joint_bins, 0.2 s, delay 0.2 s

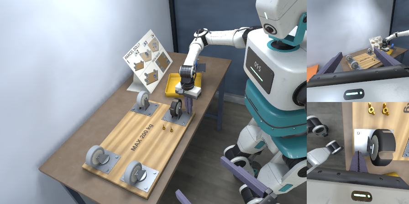R joints 67 56 -84 120 -107 85 16, 372 -228 52, 0 0 -100, 75 -66 0, 3. L joints 10 71 21 81 -34 83 -62, 461 406 427, 46 -89 -7, -89 -46 3, 128. Torso joints 330. Base. Camera 536 686 919, 2 -77 -64, -98 10 -15

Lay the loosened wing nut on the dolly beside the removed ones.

131 128 125 129 129 127 69 0 128 128 128 128 128 128 128 255 128 128 128 128
